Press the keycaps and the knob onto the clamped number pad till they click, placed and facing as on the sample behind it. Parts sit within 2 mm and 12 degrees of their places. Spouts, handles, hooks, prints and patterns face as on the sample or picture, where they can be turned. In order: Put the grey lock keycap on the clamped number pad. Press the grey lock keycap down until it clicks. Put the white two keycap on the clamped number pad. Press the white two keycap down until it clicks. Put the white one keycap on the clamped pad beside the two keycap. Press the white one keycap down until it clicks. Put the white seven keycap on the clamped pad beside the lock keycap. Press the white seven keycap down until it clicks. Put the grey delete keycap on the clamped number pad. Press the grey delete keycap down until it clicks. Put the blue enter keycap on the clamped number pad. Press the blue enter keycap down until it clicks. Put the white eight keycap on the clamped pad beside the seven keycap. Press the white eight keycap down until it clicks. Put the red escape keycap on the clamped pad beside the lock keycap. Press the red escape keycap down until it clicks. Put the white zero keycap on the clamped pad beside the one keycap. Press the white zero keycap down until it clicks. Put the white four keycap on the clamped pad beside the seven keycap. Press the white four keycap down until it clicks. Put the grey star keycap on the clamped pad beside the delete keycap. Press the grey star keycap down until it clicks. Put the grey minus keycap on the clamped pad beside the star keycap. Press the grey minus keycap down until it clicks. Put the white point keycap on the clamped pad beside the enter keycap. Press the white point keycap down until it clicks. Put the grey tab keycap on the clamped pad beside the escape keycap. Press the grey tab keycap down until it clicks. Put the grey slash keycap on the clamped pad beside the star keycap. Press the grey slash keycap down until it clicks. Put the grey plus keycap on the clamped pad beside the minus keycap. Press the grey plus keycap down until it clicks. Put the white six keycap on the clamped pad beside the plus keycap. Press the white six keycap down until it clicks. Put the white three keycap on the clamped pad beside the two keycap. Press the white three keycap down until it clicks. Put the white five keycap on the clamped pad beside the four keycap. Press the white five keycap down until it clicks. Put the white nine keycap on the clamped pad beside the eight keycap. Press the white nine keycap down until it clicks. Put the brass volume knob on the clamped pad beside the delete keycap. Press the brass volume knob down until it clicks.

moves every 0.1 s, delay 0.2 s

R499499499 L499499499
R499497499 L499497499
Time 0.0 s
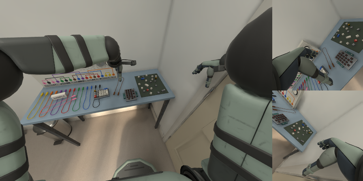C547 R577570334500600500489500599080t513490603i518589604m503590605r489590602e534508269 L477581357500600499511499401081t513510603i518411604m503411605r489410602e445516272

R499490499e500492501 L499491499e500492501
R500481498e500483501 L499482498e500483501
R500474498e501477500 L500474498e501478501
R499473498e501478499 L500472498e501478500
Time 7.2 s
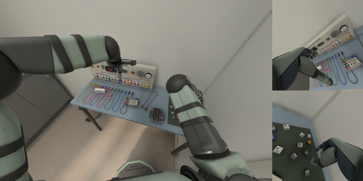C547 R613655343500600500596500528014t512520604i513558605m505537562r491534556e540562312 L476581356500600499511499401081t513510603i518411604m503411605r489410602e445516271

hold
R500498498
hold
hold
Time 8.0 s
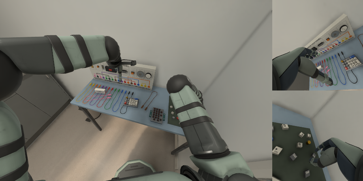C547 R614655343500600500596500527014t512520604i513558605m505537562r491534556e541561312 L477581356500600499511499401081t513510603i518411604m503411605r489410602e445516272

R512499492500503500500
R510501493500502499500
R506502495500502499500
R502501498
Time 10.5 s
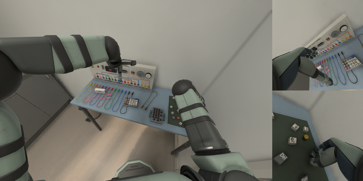C547 R622665339500600500598500522014t512520604i513558605m505537562r491534556e548569314 L476581356500600499511499401081t513510603i518411604m503411605r489410602e445516272

R499499499t501502500i500498500
Rt501505500i500495500
R499500499i500495500
Rt500505500i500495500
Ri500495500
Rt499504500i500495500
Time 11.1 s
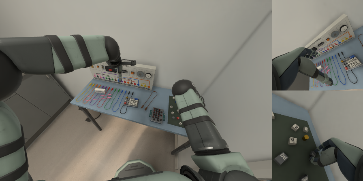C547 R622666339500600500598500522007t513525604i513553606m505537562r491534556e548570314 L476581356500600499511499401081t513510603i518411604m503411605r489410602e445516272

Rt500501499i500497499
Rt501504498i501496498m500500498r500500498
Rm500500497
Rt501507499i501495499r500500497
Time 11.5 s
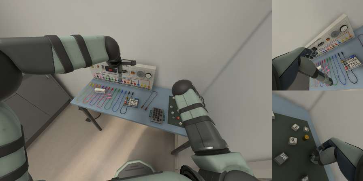C547 R622666339500600500598500522006t512525605i513551606m505537562r491534556e548570314 L476581357500600499511499401081t513510603i518411604m503411605r489410602e445516272

Rm500500497
hold
Rt500505499r500501498
hold
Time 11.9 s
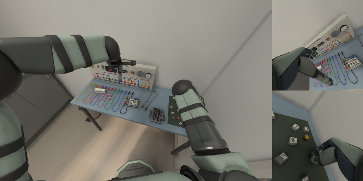C547 R622666339500600500598500522005t513526605i513551606m505537558r491534552e548570314 L476581356500600499511499401081t513510603i518411604m503411605r489410602e445516272

R500497499
R500488499
R499478499e492486498
R497474499500498499500
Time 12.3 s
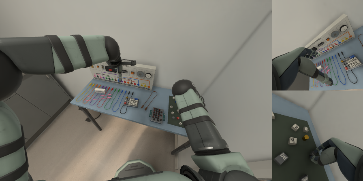C547 R622664339499600500598500522005t513526604i513551606m505537558r491535551e548568313 L476581356500600499511499401081t513510603i518411604m503411605r489410602e445516272

R494478498500494500500
R489483499500485500500
R482488500500475500500
R474493501500464500500
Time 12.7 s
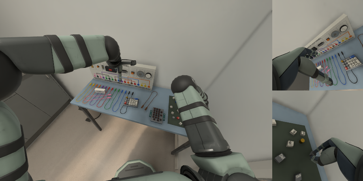C547 R620655339500600500595500532005t513526604i513551606m505537558r491535551e545562312 L476581357500600499511499401081t513510603i518411604m503411605r489410602e445516272

R467496501500455500500e496497499
R464498501500450500500e505502501
R463499501501448500500
R464499501501448500500
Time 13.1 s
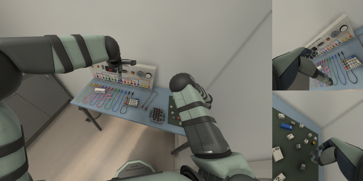C547 R605653340500600499553500585005t513526604i513551606m505537558r491535551e543560312 L477581357500600499511499401081t513510603i518411604m503411605r489410602e446516272

R464499501501448500500
R463499501500448500500e531502500
R462499500500447500500e538492496
R462498501500447501500e541484492
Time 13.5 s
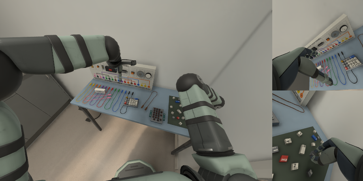C547 R592654341501600500492500600005t513526604i513551606m505537558r491535551e553561312 L476581357500600499511499401081t513510603i518411604m503411605r489410602e445516272

R462498501500446501500e537486491
R462498501500447500500e528493493
R462498501501448500500e519500496
R463498502501448500500e511506499
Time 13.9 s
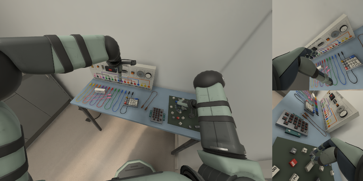C547 R575654342500600500420500560005t513526604i513551606m505537558r491535551e566555309 L476581357500600499511499401081t513510603i518411604m503411605r489410602e445516272

R463499501500448500500e505512502
R463499501500448500500e501517504
R463499500500448500500e495521506
R463499500500448500500e490523506
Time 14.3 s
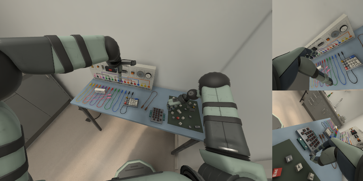C547 R560654343500600500401500489005t513526604i513551606m505537558r491535551e569558309 L476581357500600499511499401081t513510603i518411604m503411605r489410602e445516272

R463499499500449499500e486525507
R464499499500450500500e482532507
R465499500500452500500e480535506
R471499500500459500500
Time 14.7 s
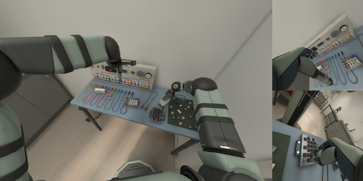C547 R545654344500600500434500425005t513526604i513551606m505537558r491535551e563568312 L476581356500600499511499401081t513510603i518411604m503411605r489410602e445516272

R477499499500467499500
R486499497500480499500
R492499497500490500500
R498499497501496500500
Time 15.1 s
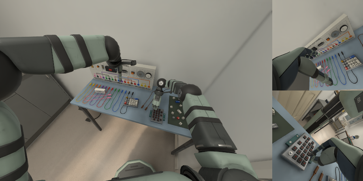C547 R537654345500600500469500405005t513526604i513551606m505537558r491535551e556577313 L477581356500600499511499401081t513510603i518411604m503411605r489410602e446516271

hold
R500499498
hold
hold
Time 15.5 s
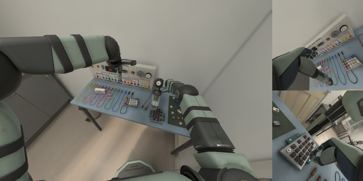C547 R537653345500600500471500404005t513526604i513551606m505537558r491535551e555577314 L477581356500600499511499401081t513510603i518411604m503411605r489410602e445516271

hold
hold
R500499497
R500499496
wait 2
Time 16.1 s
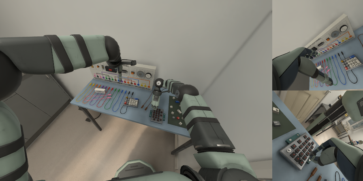C547 R537654344500600500471500404005t513526604i513551606m505537558r491535551e555576313 L477581356500600499511499401081t513510603i518411604m503411605r489410602e445516271

hold
R501503501500501500500
R502507503500502500500t501505499i500494498m500500499
R502510502
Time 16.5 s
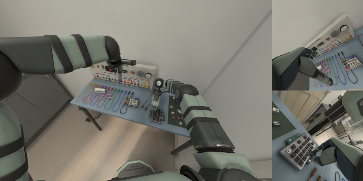C547 R537654345500600500470500404005t513526604i513551606m505537558r491535551e555577313 L477581356500600499511499401081t513510603i518411604m503411605r489410602e446516271

R501510500
R500512498
R500512498
R499509498
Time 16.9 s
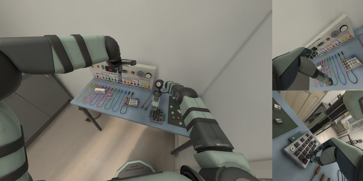C547 R538659346500600500469500405005t513526605i513551605m505537557r491535551e556582313 L477581356500600499511499401081t513510603i518411604m503411605r489410602e445516271

R499504498
hold
hold
hold
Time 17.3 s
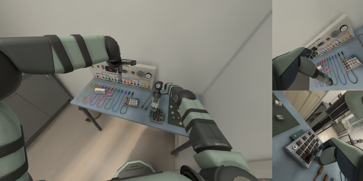C547 R538661346500600500469500405005t513526605i513551605m505537557r491535551e556584313 L477581356500600499511499401081t513510603i518411604m503411605r489410602e446516271

R500499498t500503499i500497499
R500500498t500501500i500500501
Rt500499500i500501500
hold
Rt500499500i500501499
R500498498t501498500
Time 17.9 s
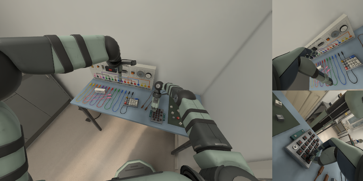C547 R538662346500600500469500405007t513525605i513552606m505537557r491535551e556585313 L477581356500600499511499401081t513510603i518411604m503411605r489410602e446516271

R500496498t500495500i499506500
R500493498i500506500m500500502r500499502
R499492498501500499500r500499503
R500492500502500499500t500499500r500499504
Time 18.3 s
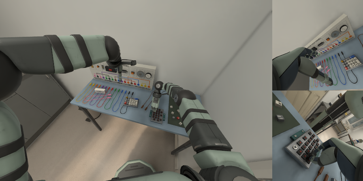C547 R538661346500600500469500405011t513522605i513555605m505537557r491535551e556584313 L477581356500600499511499401081t513510603i518411604m503411605r489410602e445516271

R500493504506500498500m500500502
R501494506508500497500
R500496506508500497500m500500502e489489501
R500497504507500498500i500499500m500500502e490491501
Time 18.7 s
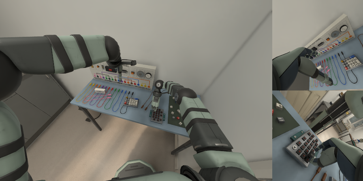C547 R538658348502600506469506405015t513520605i513559605m505537560r491534555e554580313 L477581356500600499511499401081t513510603i518411604m503411605r489410602e445516271

R500498501e494494500
R500499499
Rm500500501
hold
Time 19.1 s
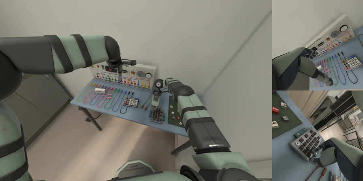C547 R539658351505599513469514406015t513520605i513558605m506537562r491534555e551577314 L477581356500600499511499401081t513510603i518411604m503411605r489410602e446516271

hold
R500502497
R500504498500501500500
R500506498
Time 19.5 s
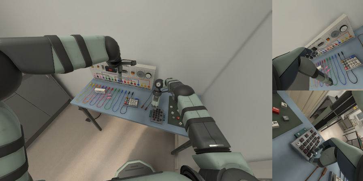C547 R539658351504599513469514406015t513520605i513558605m506536562r491534555e551577314 L477581356500600499511499401081t513510603i518411604m503411605r489410602e445516271

R499507498
R499510498
R500512499
Ri499503501
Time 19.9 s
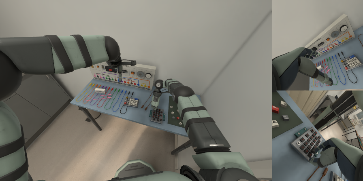C547 R539660351504599513469514406014t513520605i513556605m506537562r491534555e552579315 L477581357500600500511500401081t513510603i518411604m503411605r489410602e446516273

hold
Ri499505502
Ri499506502
hold
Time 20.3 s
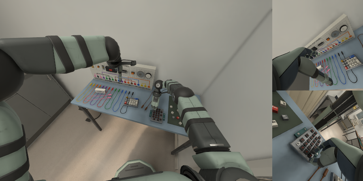C547 R539660351504599512469513406013t513520605i513555604m506537562r491534555e553580315 L477581357500600500511500401081t513510603i518411604m503411605r489410602e446516274

R500503500i498507502
R500496500
R500492500i498508502
R501490498
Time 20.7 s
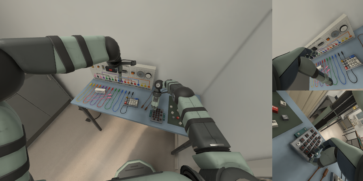C547 R539659351504599512468513406014t513520605i512558605m506537562r491534555e552579314 L476582357500600499511499401081t513510603i518411604m503411605r489410602e446516272

R505490495501502500500i501499500e500487500
R512492492500504500500i501496499e503485501
R524494488499508501500e510483499
R536497485497512501500e518484499
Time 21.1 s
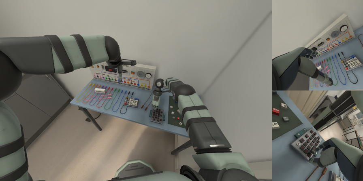C547 R541656350505599513466513407016t513520605i512561606m506537562r491534555e552573314 L477581356500600499511499401081t513510603i518411604m503411605r489410602e446516272

R546498482497516502500i500499500
R551499479497517502500
R555499478496518502500
R554500478496518502500
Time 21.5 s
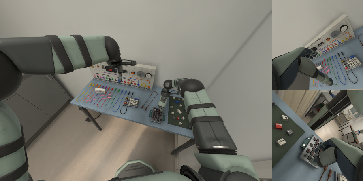C547 R556655344505600509450510414015t513520605i512559606m506537562r491534555e561566312 L477581356500600499511499401081t513510603i518411604m503411605r489410602e446516271

R554501478497518502500
R551503479497517503500
R542503482498515503500
R534503485498512502500
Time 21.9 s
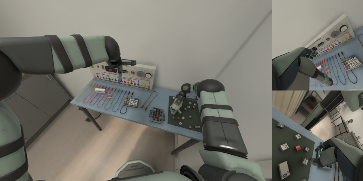C547 R578656335503600503429504429015t513520605i513559606m506537562r491534555e579567307 L476581356500600499511499401081t513510603i518411604m503411605r489410602e445516272

R520501491499507500500
R509501495
R501499498500501500500
R499499498
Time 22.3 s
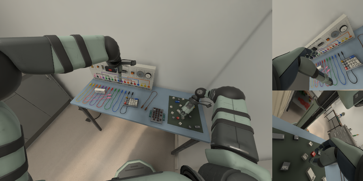C547 R590657331500600500420500440015t513520605i513559606m506537562r491534555e588570303 L476581357500600499511499401081t513510603i518411604m503411605r489410602e444516272

hold
hold
R500509497500501500500
R501517497500503500500
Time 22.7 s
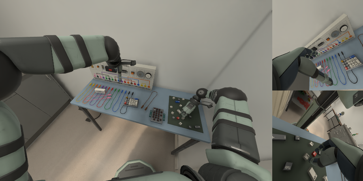C547 R591657330500600500419500441015t513520605i513559606m506537562r491534555e589570302 L476581357500600499511499401081t513510603i518411604m503411605r489410602e445516272

R501520497
R500516498
R499510498
R499505499
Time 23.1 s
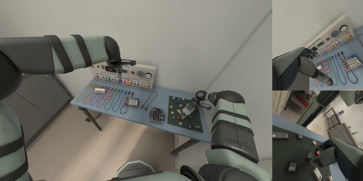C547 R592664330500600500418499443015t513520605i513559606m506537562r491534555e590576302 L476581357500600499511499401081t513510603i518411604m503411605r489410602e445516272

hold
R498500498
hold
hold
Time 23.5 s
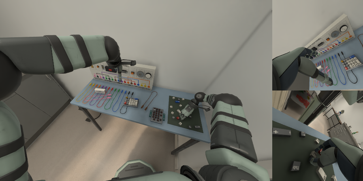C547 R592666330500600500418500443015t513520605i513559606m506537562r491534555e591578301 L476581357500600499511499401081t513510603i518411604m503411605r489410602e445516272

hold
hold
hold
R498498499
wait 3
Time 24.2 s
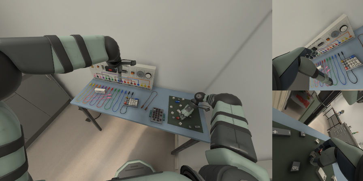C547 R592666330500600500418500443015t513520605i513559606m506537562r491534555e590578302 L476581357500600499511499401081t513510603i518411604m503411605r489410602e445516272

Rt500505500i500495500
Rt500506500i501493500
Rt500506500i501493500
Rt500506500i501493500
Rt499506500i500493500
Rt500504498i500495498
